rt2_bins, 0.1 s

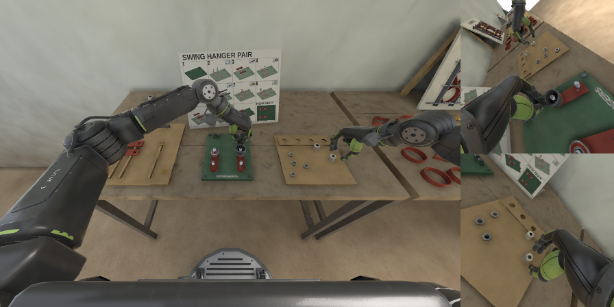R 456 -392 44, 0 -1 -100, 97 25 0, 32, tips 15 24 124, 24 70 125, 7 71 125, -10 40 66, -21 39 60. L 510 -39 48, -1 -3 -100, -4 100 -3, 0, tips 15 -41 124, 23 -53 125, 7 -54 125, -10 -43 56, -22 -42 51. Base. Head 0 50. Camera 99 -2 464, 64 0 -77, 0 -100 0

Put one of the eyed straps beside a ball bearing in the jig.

0 128 128 128 128 128 128 170 128 128 128 128 128 128 128 128 128 128 128 128 128 128 128 128 128 127 128 128 128 255 128 128 128 128 128 128 128 128 128 128 128 128 128 128 128 128 128 128 128 128
